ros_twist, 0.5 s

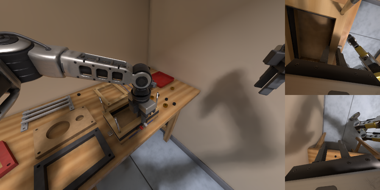R 390 -413 1115, 0 0 -100, -88 47 0, 37. L 383 5 955, 0 0 -100, -76 -65 0, 22. Base. Head 0 40. Camera 125 0 1305, 77 0 -64, 0 -100 0

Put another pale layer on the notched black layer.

right_twist: {linear: {x: 0.000, y: 0.000, z: 0.000}, angular: {x: 0.00, y: 0.00, z: 0.00}}
right_gripper: {position: 0.037}
left_twist: {linear: {x: 0.002, y: 0.000, z: -0.010}, angular: {x: 0.00, y: 0.00, z: 0.00}}
left_gripper: {position: 0.000}
cmd_vel: {linear: {x: 0.000, y: 0.000}, angular: {z: 0.000}}
head: {pan: 0.00, tilt: 0.00}
